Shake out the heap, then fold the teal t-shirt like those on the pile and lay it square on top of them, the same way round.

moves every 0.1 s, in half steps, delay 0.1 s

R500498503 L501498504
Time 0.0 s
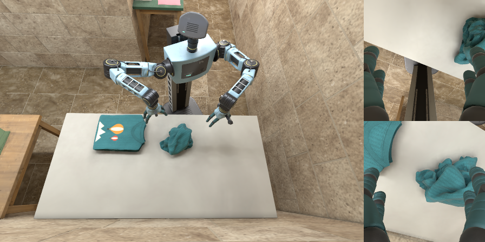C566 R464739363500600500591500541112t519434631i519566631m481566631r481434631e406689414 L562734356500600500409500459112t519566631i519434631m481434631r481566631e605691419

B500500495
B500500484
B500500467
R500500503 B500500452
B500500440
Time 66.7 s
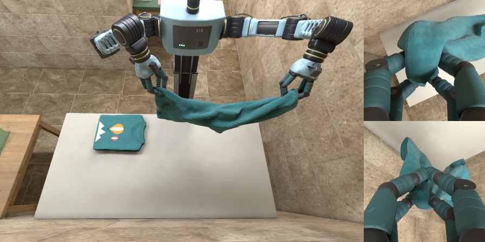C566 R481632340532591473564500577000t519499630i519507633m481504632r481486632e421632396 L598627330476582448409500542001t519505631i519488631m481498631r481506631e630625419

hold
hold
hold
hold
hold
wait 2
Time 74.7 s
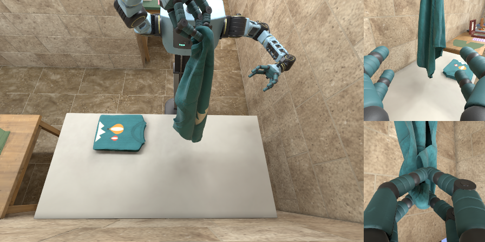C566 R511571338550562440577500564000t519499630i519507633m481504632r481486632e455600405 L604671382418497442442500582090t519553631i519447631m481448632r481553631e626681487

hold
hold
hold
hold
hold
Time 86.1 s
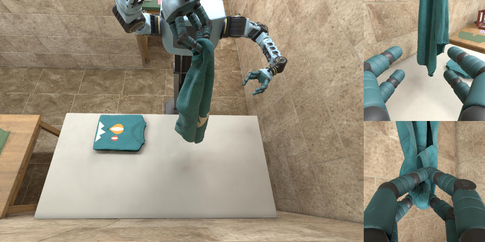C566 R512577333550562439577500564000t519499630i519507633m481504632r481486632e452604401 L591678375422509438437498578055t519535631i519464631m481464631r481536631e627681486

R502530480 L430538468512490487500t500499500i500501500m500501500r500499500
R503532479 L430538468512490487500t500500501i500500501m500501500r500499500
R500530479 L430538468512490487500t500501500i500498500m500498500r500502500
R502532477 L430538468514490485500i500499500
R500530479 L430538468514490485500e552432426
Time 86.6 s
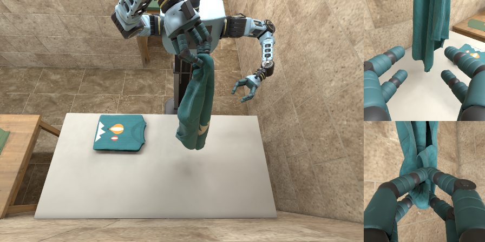C566 R513584328550562439577500564000t519499630i519507633m481504632r481486632e451608398 L577687368428522434432497573050t519533631i519467631m481467631r481533631e635672479

R502532480 L432538466514490485500e552422408
R502530480 L437538467513488484500e549404392
R500526482 L440532473512490487500
R500520487 L443522480
R498516491 L449514486505498496500e510468423
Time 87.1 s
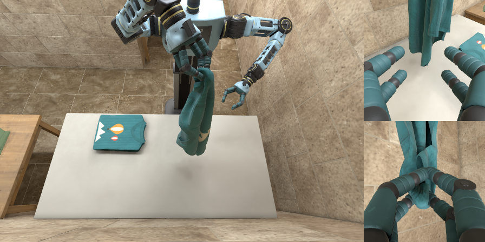C566 R514590323550562439577500564000t519499630i519507633m481504632r481486632e450611395 L566695361436535432427497568050t519533631i519467631m481467631r481533631e643656459

R498514494 L457512490505498496500
R499512496 L465512490505496493500
R499510496 L472512489505496493500
R499510496 L477510488503496495500
R499510496 L480510489503496495500
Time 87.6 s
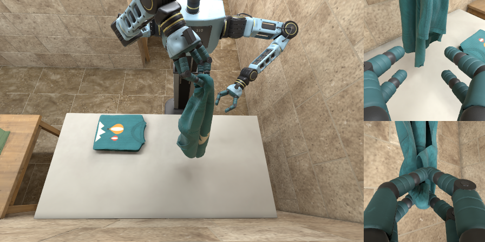C566 R514593321550562439577500564000t519499630i519507633m481504632r481486632e449613394 L559698358438540432426498567050t519533631i519467631m481467631r481533631e644653447

R499510496e500502497 L480510489505496496500e496494459
R499508496e502508496 L477510491503496497500e496508464
R497508497 L475510492503496497500e494514466
R498512494 L467514489505494496500e489518454
R500518487 L455522478508492493500e481522429
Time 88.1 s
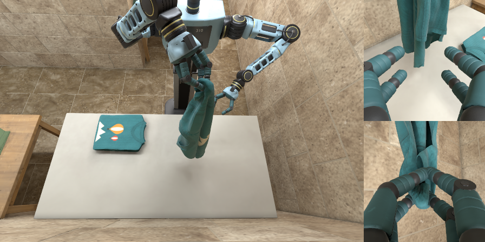C566 R514595319550562440577500564000t519499630i519507633m481504632r481486632e449614393 L554701355441543432424498565050t519533631i519467631m481467631r481533631e643653439

R500526482 L441530471511492488500
R502530477 L432536466512490487500
R500532476 L430536465512490487500
R500530479 L429538466512490487500
R501526486 L441530474511492488500
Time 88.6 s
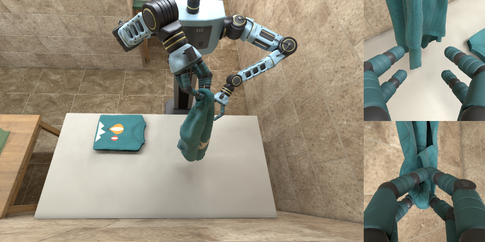C566 R515601314550562440577500564000t519499630i519507633m481504632r481486632e450617392 L542708348450554432420499559050t519533631i519467631m481467631r481533631e635657419

R500514494
L483506499
hold
hold
hold
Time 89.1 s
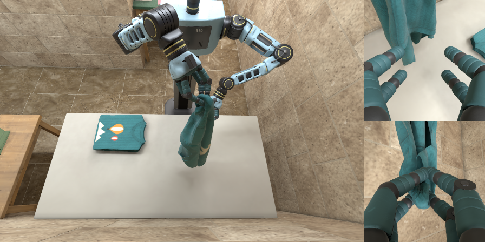C566 R515603313551562439577500564000t519499630i519507633m481504632r481486632e449618391 L537711346453557433418500558050t519533631i519467631m481467631r481533631e631659413

hold
hold
R494500502 L497500500
hold
hold
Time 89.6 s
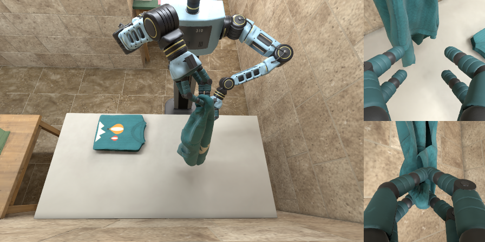C566 R515603312550562440577500564000t519499630i519507633m481504632r481486632e449619391 L537711346453557433418500558050t519533631i519467631m481467631r481533631e630659413

hold
hold
hold
hold
hold
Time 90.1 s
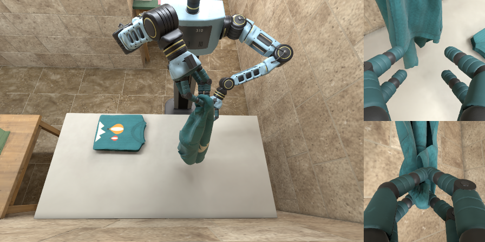C566 R515603312550562440577500564000t519499630i519507633m481504632r481486632e449619391 L537711346453557433418500558050t519533631i519467631m481467631r481533631e630659413

hold
hold
hold
hold
hold
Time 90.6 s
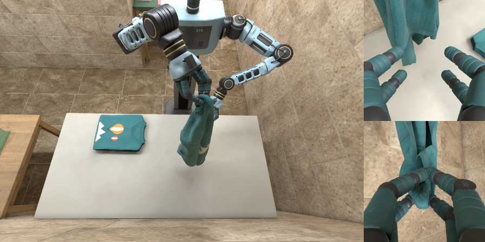C566 R515603313550562440577500564000t519499630i519507633m481504632r481486632e449619391 L537711346453557433418500558050t519533631i519467631m481467631r481533631e630659413

hold
hold
hold
hold
hold
